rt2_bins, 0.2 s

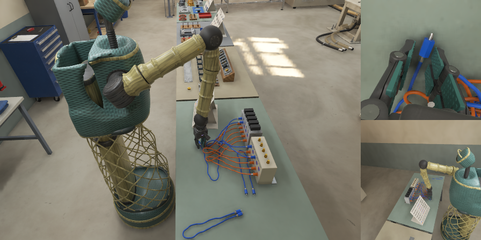R 493 -147 20, 0 7 -100, 98 21 2, 28. Base. Camera 307 -1196 1141, 4 76 -65, 99 -10 -5

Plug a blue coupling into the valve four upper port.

0 128 128 128 128 129 128 255 128 128 128
